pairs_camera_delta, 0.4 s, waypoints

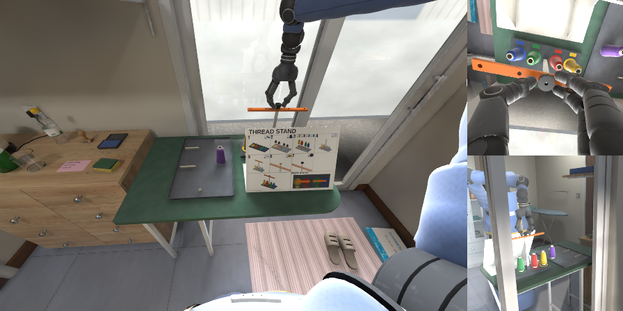R 223 -256 766, 0 74 68, -99 9 -11, 32, tips 0 -28 177, 15 26 178, -15 26 178. Base. Camera 638, 0 -73 -68

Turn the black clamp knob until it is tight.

position x=-1 y=+0 z=+1 rotation rx=+0.2 ry=-33.5 rz=-30.9 thumb thumb_x=+0 thumb_y=+1 thumb_z=+0 index index_x=+0 index_y=+0 index_z=+0 middle middle_x=+0 middle_y=+0 middle_z=+0 | base forward=+0 left=+0 turn_left=+0.0
